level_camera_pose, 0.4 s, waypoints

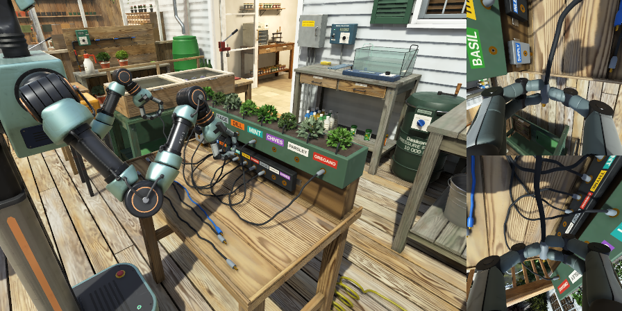R -19 426 821, 47 87 13, 43 -36 83, 5, tips 0 -13 130, 12 9 130, -12 10 132. L -372 428 1247, 49 84 21, -69 53 -49, 5, tips 0 13 130, 12 -8 132, -12 -11 132. Base. Camera 629, -1 47 89, 100 3 0
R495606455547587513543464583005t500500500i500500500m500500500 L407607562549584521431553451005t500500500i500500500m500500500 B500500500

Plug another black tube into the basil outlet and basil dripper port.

R492607469546586520515470594000t500518488i500486491m500483489 L413608563548586517419551472000t500475481i500523483m500522485
